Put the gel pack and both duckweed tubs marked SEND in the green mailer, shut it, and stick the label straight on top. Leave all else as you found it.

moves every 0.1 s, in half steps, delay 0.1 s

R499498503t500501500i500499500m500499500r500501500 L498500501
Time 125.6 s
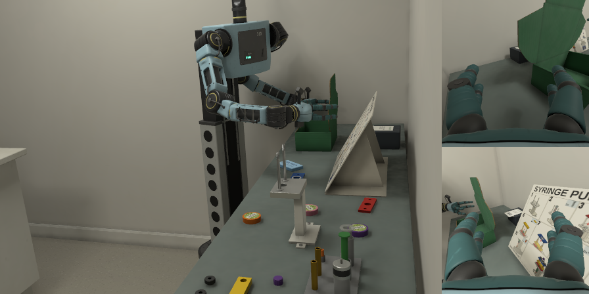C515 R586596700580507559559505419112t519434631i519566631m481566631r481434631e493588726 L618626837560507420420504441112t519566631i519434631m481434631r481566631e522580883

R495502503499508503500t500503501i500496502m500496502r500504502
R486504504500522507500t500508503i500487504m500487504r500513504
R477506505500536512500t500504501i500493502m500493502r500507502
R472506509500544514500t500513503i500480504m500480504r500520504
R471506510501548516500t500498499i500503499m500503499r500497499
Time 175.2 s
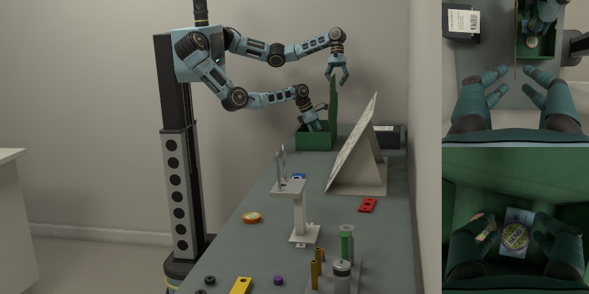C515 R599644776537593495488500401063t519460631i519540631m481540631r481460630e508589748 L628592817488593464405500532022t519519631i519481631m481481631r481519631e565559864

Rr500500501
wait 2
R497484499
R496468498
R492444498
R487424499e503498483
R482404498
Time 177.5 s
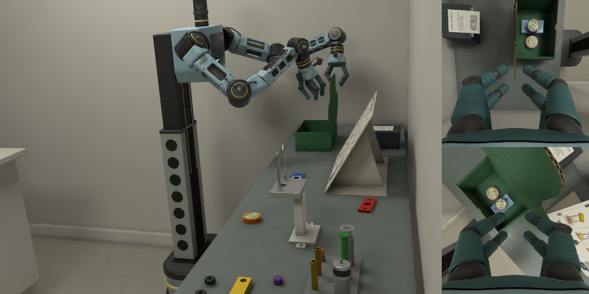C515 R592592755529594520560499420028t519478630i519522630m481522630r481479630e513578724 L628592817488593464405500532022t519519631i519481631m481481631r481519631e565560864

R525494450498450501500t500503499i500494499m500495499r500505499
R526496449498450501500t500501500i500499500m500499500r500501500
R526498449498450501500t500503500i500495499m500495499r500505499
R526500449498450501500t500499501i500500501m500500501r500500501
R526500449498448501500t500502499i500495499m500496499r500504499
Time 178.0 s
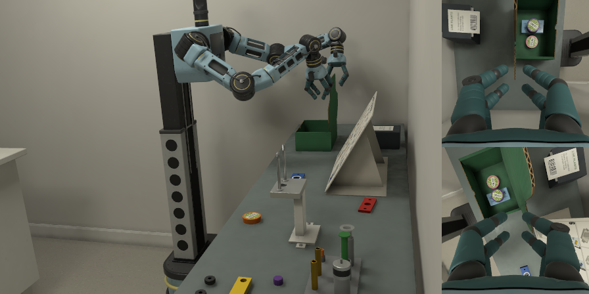C515 R597591746519594527583499444020t519481630i519517630m481517630r481483630e518570720 L628592817488593464405500532022t519519631i519481631m481481631r481519631e565560864

R524500453498452501500t500501500i500500501m500500501r500500501
R517500465500464500500t500503499i500496499m500496499r500504499
Rt500499500i500500501m500500501r500500501
R502498492t500499501i500503501m500503501r500496501
Ri500504501
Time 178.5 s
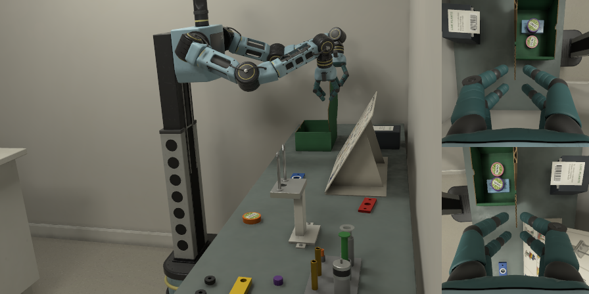C515 R601592738511594531594500467017t519482630i519515630m481516630r481485630e522563720 L628592817488593464405500532022t519519631i519481631m481481631r481519631e565560864

hold
hold
R501524509i500499500m500499500r500501500 L494522492m500501500
R504546517498498501500t500503499i500494498m500494498r500506498 L491542482500502500500t500497499i500506498m500506498r500495499
R504558521t500503500i500497500m500497500r500503500 L489556476t500496500i500503500m500503500r500496500
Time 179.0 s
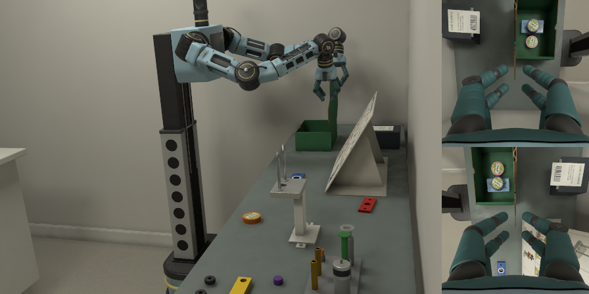C515 R601593739511594531595500468021t519481631i519518631m481518631r481482631e522563720 L628593817488593465405500532022t519519631i519481631m481481631r481519631e565561864

R503556519t500502499i500497499m500497499r500503499 L490554478t500498500i500504499m500504499r500497500
R501544516t500503501i500498501m500498501r500502501 L491544482t500498501i500503501m500503501r500498501
R499534513499502498500t500504501i500497501m500497501r500503501 L492532488t500496501i500504501m500504501r500497501
R497520509499506498500i500497501m500497501r500503501 L490518492499494498500t500496500m500504500r500496500
R492510506499514498500t500505500i500496500m500496500r500504500 L489510498499486498500t500495500i500505500m500505500r500495500
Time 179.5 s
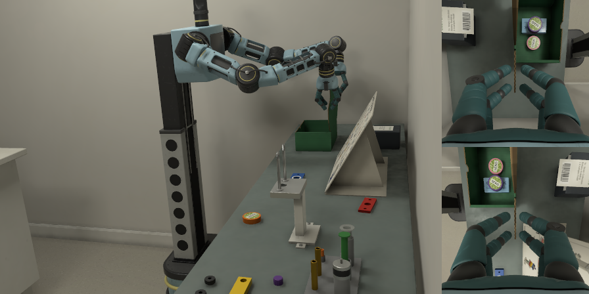C515 R602603742510595530595500468011t519486631i519513631m481513631r481487631e521566723 L627602813488593465406500533011t519514631i519487631m481487631r481514631e563564862

R487502506500526500500t500506500i500495500m500495500r500505500 L484502501500472500500t500494500i500506500m500506500r500495500
R483500507500538500500t500506500i500495500m500495500r500505500 L481500503500462500500i500506500r500495500
R479498509502548499500t500506500i500495500m500495500r500505500 L478498503500452500500t500495500i500505500m500503500r500495500
R479500512502552499500t500500499i500495500m500500499r500505500 L475500502500448500500t500500499i500501499m500500499r500495500
R480500513502554499500t500504498i500496498m500494497r500503498 L475500502500446500500t500496498i500505497m500507497r500497498
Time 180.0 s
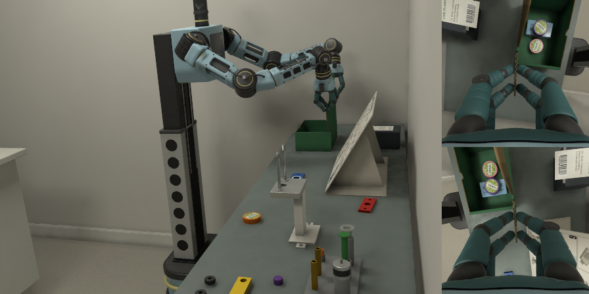C515 R600603743517595527586499449000t519492632i519508632m481510632r481493631e517572722 L624603813496593463401500512000t519508632i519492632m481491632r481508631e559571867

R481500515500554500500t500508496i500491495m500488494r500507496 L476500499500446500500t500493496i500510495m500513494r500494496
R482498517500554500500t500511495i500489494m500483493r500509495e481524503 L476498497498446501500t500489496i500513494m500518492r500491495
R482498517500556500500 L475498495498446501500t500490496
R483498518500556500500m500485493 L474498493498446501500
R486498519500556500500 L476498492500446500500m500515493
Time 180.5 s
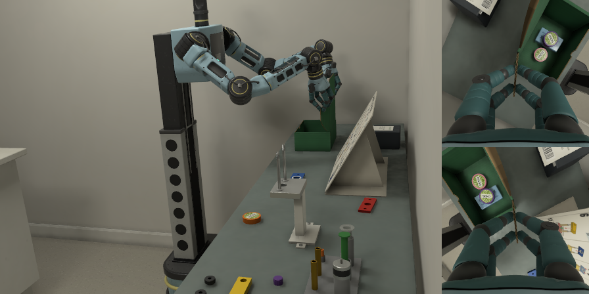C515 R598603746525595519563499422000t518492631i519506631m481509631r481495630e512578722 L620603813509593464403500477000t518508631i519494631m481492631r481506630e553579871

R487498520502554499500 L476498489500446500500
R487498520502554499500 L477498487500446500500
R490498521502554499500 L478498485500446500500
R491498523500554500500 L478498485500444500500
R492500524500554500500i500488494m500486494 L477500484499446498500
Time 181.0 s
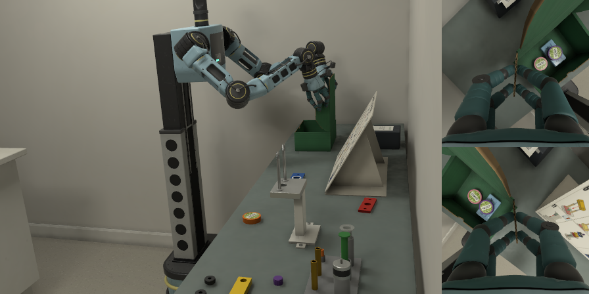C515 R596603749531595510531500405000t518493631i519507631m481509631r481495630e510582726 L617603811521593469417500444000t518508631i519494631m481492631r481506630e548584870

R492500524501554497500 L477500484499446498500
R490500525499554496500 L477502484497446495500
R489502527499554491500 L475502483496446493500
R485504529498552487500 L472504483494448487500e469526489
R483508528497550481500 L468508485492450484500
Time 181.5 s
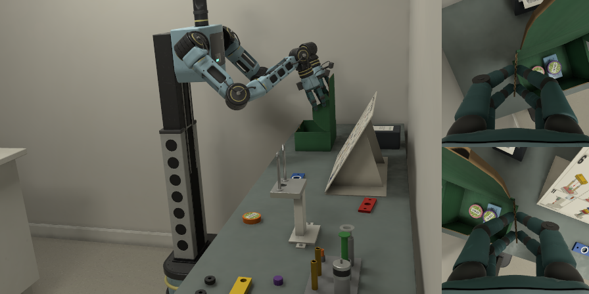C515 R594604753534594498495499400000t518493631i519507631m481509631r481495630e510585732 L613604809533592478443501418000t518507631i519493631m481492631r481506630e543588866

R477512530496546476500e469530518 L463512488488454479500
R473516528495542470500 L461516492485458474500
R467522526495536463500 L456522495482464466500
R462528525493530457500 L454528499481472460500
R458534523490520452500 L453536505480480456500
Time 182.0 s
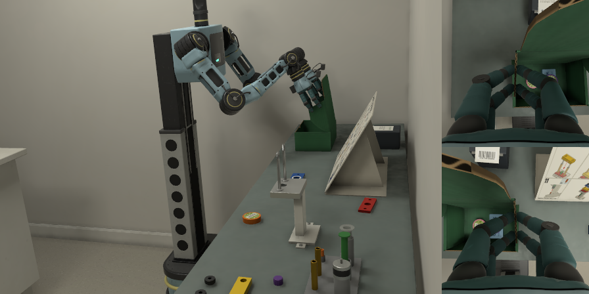C515 R590606758548586483466500406000t518493631i519507631m481509631r481494630e501592735 L607606808553583483469500405000t518507631i519493631m481492631r481506630e531596869

R457540521488512448500 L452540508481490453500
R459544518485504448500 L456546510481496450500e394516575
R459548515482500447500 L459548510484500446500e395506574
R461552514480496448500 L462552511485504445500
R463556513480494448500e407518490 L464556511486506447500
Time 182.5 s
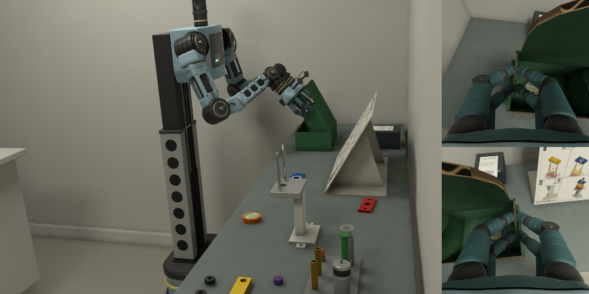C515 R583613761571564472460504408000t518493631i519507631m481509631r481494630e484598731 L599613810577559478476496403000t518508631i519494631m481492631r481506630e511599882

R466558510478494448500e403520509 L468556509488506446500
R469556508480494451500e407518526 L469556508489506447500e383502486
R476544507483494463500e433512525 L474544505492506462500e402504471
hold
R492514503 L487514499499504491500
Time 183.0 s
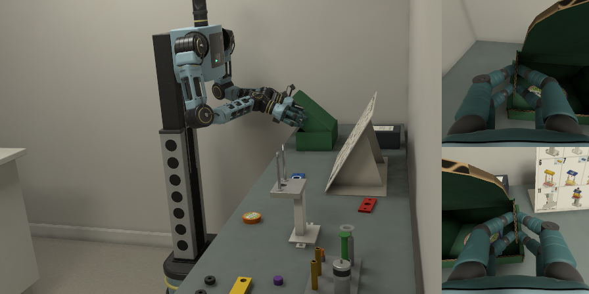C515 R578622763588536468464504407000t518493631i519507631m481509631r481494630e469601734 L595622811591530472471496404000t518508631i519494631m481492631r481506630e493599883

hold
hold
L499500498
Rt500506497i500490495m500489495r500507497
Rt500502499i500496498m500496498r500502499e496502505
R497498499497498499500t500499500i500501500m500501500r500499500e489502509
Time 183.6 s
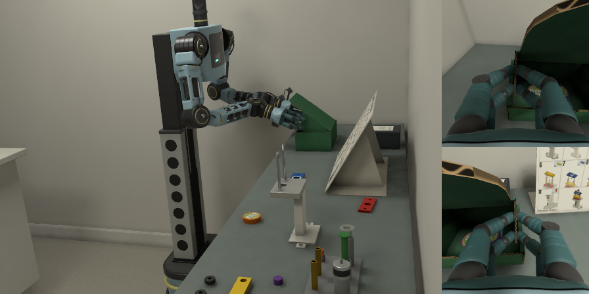C515 R578623763589533468465504406000t518493631i519508631m481508631r481494630e468601734 L594623811591528470470497405000t518507631i519493631m481492631r481507630e491599882

R494498502t500497500i500503500m500503500r500497500e484504515
R488496503t500495500i500505500m500505500r500495500e479502516
R475492509t500493500i500506500m500506500r500493501
R458484513i500505499m500505499
R439478516i500502500m500502499 Li500514493
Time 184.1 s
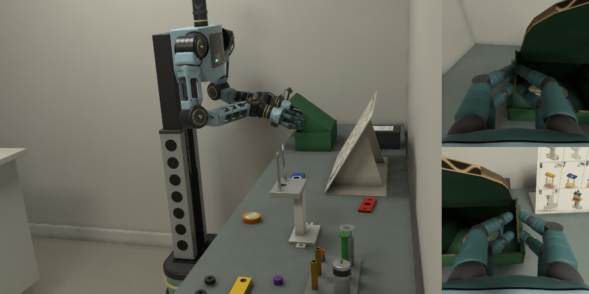C515 R576623764589533469466503406011t518487631i519514631m481515631r481488631e464602737 L594623811591528470470497405000t519507631i519493631m481492631r481507630e491599882

R431474515501500502500t500498500i500502500r500496500
R440476504508494512500r500497500
R455480489514486522500t500498500i500502500m500501500r500497500
R474484474521480529500t500498500r500498500e481482438
R486486464525476534500t500497500i500503500m500502500r500497500
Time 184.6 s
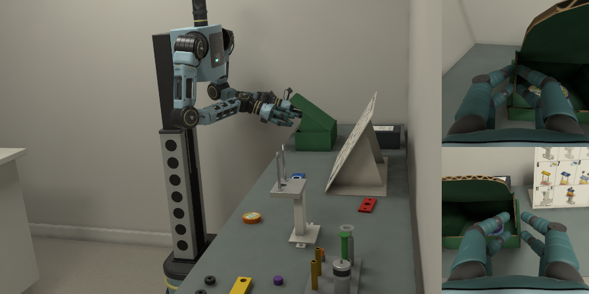C515 R565619765588540474469505405017t519483631i519517631m481517631r481483631e455600732 L594623811591528470470497405000t519507631i519493631m481492631r481507630e491599882

R492488459526474536500i500502500
R499488458526474536500t500497500i500503500m500503500r500497500
R505486456526474536500
R514484455529474536500t500497500i500504500m500504500r500496500
R525480455528474535500e554458419
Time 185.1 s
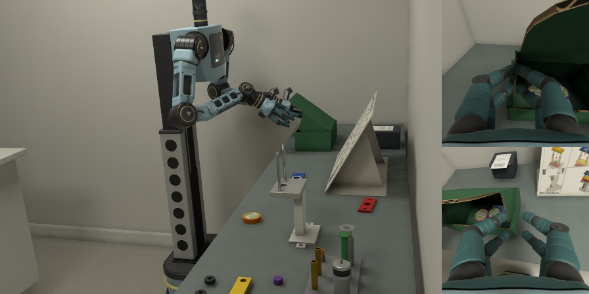C515 R564617757578562496483516403025t519479631i519520631m481520631r481480631e459594717 L594623811591528471470497405000t519507631i519493631m481492631r481507630e491599882

R537476454526476533500t500494500i500506500m500506500r500494500e564456427
R555468452521478529500t500494500i500506500m500506500r500494500
R571462451519482526500t500495500i500505500m500506500r500495500
R591460459517484522500t500493500i500507500m500507500r500493500
R604464472516486521500m500506500
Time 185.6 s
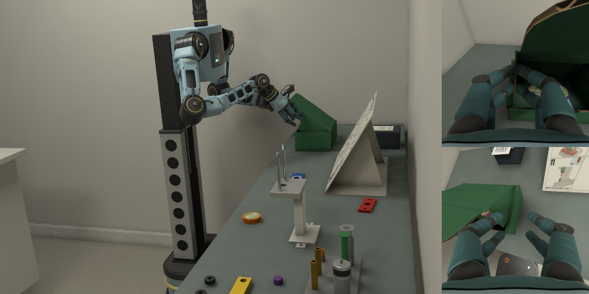C515 R573613748563575517493528404039t519472631i519528631m481528631r481473631e473587706 L594623811591528471470497405000t519507631i519493631m481492631r481507630e491599882

R612476496516486521500t500493500i500507500m500507500r500493500
R612488517516486521500i500506500r500494500
R608502544516486521500t500495500i500506500m500506500r500494500
R604516563515484519500t500495500i500506500m500506500r500494500
R602528579515486519500t500495500i500505500m500506500r500495500
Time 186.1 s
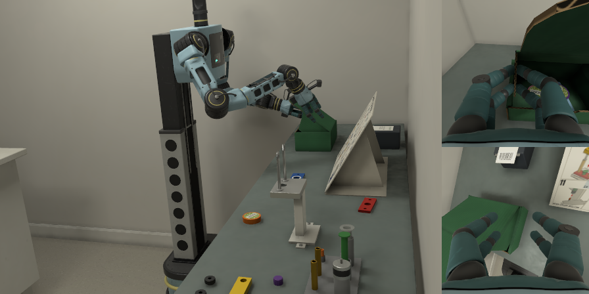C515 R594610749550581531497538407057t519463631i519536631m481536631r481464631e498584714 L594623811591528471470497405000t519507631i519493631m481492631r481507630e491599882

R602536589515486519500t500495500i500505500m500505500r500494500
R600542594515486519500t500496500i500505500m500505500
R594544596514486517500t500497500i500504500r500496500 Lt500494497i500510495m500511495r500493497
R567550583510490515500t500498500 L498500501t500498499i500504498m500504498r500498499
R535556563507492510500 L497500502502502499500t500501500i500499500m500499500r500501500e490502492
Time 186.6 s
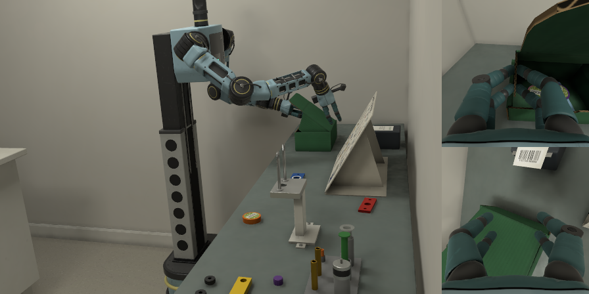C515 R614617765535582544501547412070t518457631i519543631m481543631r481457631e521573733 L594623811591528471470497405000t519508631i519493631m481492631r481507630e491599882

R506554539 L494498502t500503500i500497500m500497500r500503500e483500489
R492548520 L488496503t500504500i500495500m500495500r500505500e474500486
R489530509 L471490507t500506500i500492500m500494499r500507500e458494487
L453484512i500494500e437488489
R494506502 L433480518t500502500m500498500e422478498
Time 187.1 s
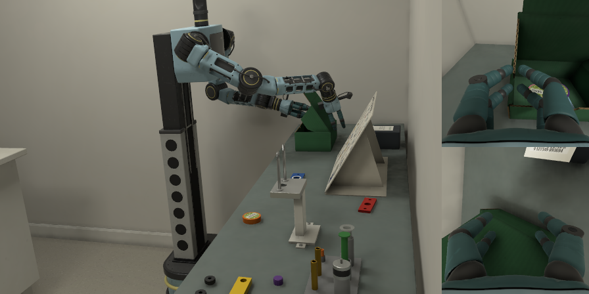C515 R617626772531582547501549413071t518456631i519544631m481543631r481456631e523571738 L592623812591528470469498405011t519514631i519487631m481486631r481513631e485598880

L421478518504500499500i500499500e420470510
L422482513516504499500e442470524
L430488503531510499500
L441494494542514499500
L448498486549518499500
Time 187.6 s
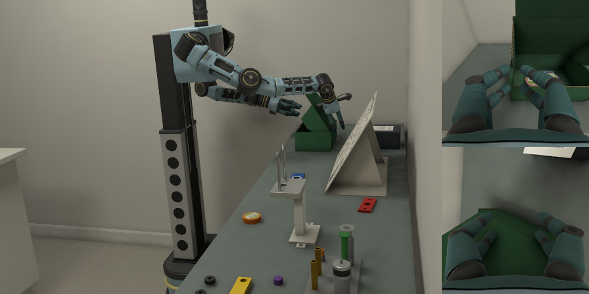C515 R616626772532583547501549413071t518456631i519544631m481543631r481456631e523572738 L578620815590530470467507406014t519515631i519485631m481485631r481515631e474593885

L453500483552518499500
L456500481552518499500
L458500480552518499500
L460496479552520499500e520504508
Rr500500499 L464492478552520499500e523508502
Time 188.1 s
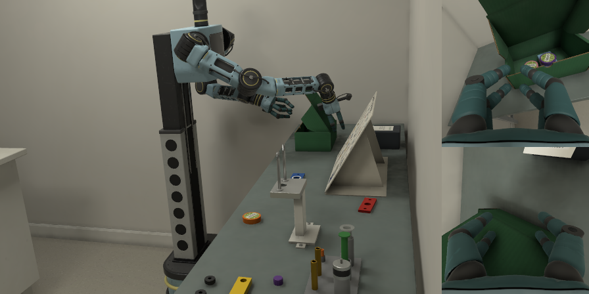C515 R616626772532583547501549413071t518456631i519544631m481543631r481456631e523572738 L570620811587540472457537418014t519515631i519485631m481485631r481515631e476593888

L467486476553518501500e526512495
L474480474552518502500e523516485
L478474474552518502500
L482466473552518499500
Rr500500501 L487460473552518499500t500501500m500499500
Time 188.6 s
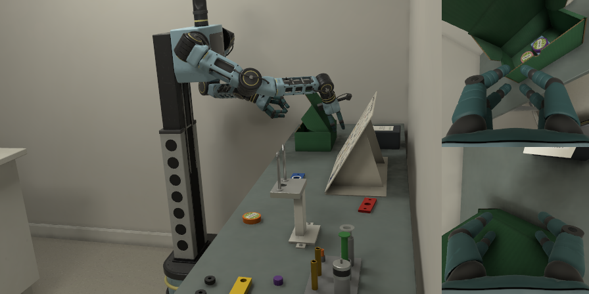C515 R616627772532583547501549413071t518456631i519544631m481543631r481456630e523571738 L564617807584549477448562441014t519515631i519485631m481485631r481515631e480595885

L491454472552520499500
L496448472552520499500
L500442471550520500500
L503438469550518500500
L509434466552518499500
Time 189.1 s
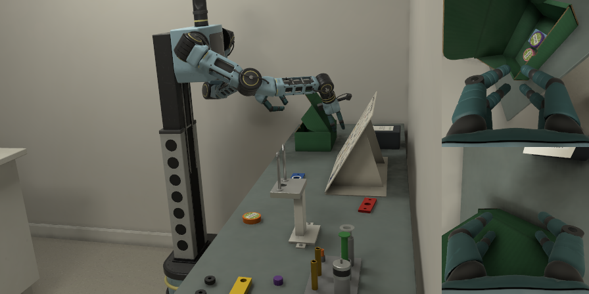C515 R616626772532583547501549413071t518456631i519544631m481543631r481456631e523571738 L563608802582555484443578473015t519516631i519485631m481484631r481515631e485600874

L510436467550518500500e556518415
L508450476538512499500e573516447
L505470485522508500500e589510482
Le599504512
L502488496507504500500i500499500r500501501e598500510
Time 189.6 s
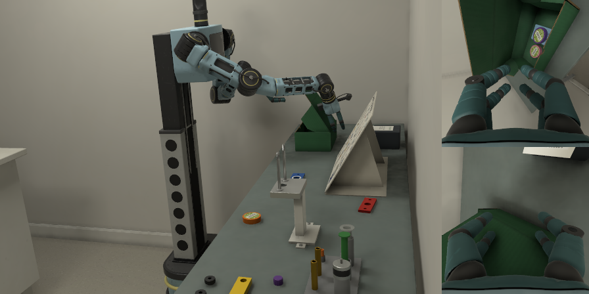C515 R616626772532582547501549413071t518456631i519544631m481543631r481455631e523572738 L565598797581557492442582499015t519516631i519485631m481484631r481515631e498603865

L507472486520508501500e599496480
L515452471532510501500r500501500e594490443
L524436456533512500500
L535428444529508500500
L549422429517506501500
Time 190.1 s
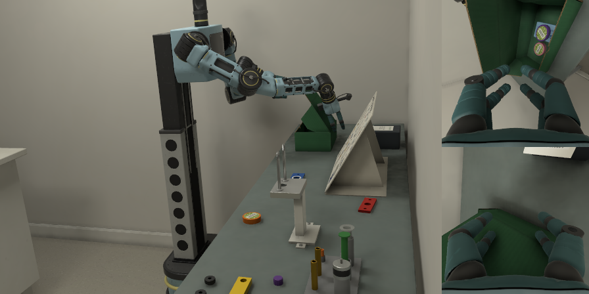C515 R616626772532583547501549413071t518456631i519544631m481543631r481456631e523571738 L568591792581558496443581514016t519516631i519484631m481484631r481516631e515601856

Rr500501499 L554428429e564462398
L541448446e550468431
hold
L508486490
hold
